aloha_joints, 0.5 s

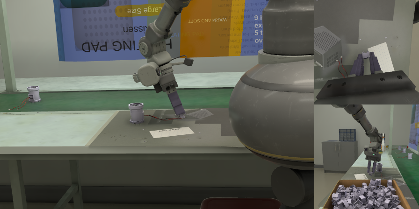R joints 8 82 6 55 -20 64 -52, 573 -90 52, -34 -16 -93, -81 55 21, 22. Torso joints 231. Camera -707 891 476, 79 -56 -24, -58 -81 -6
[0.140, 1.434, 0.112, 0.962, -0.343, 1.114, -0.907, 0.23, 0.231]

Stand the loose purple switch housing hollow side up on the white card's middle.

[0.557, 1.433, 0.502, 1.159, -0.195, 0.946, -1.541, 0.19, 0.231]
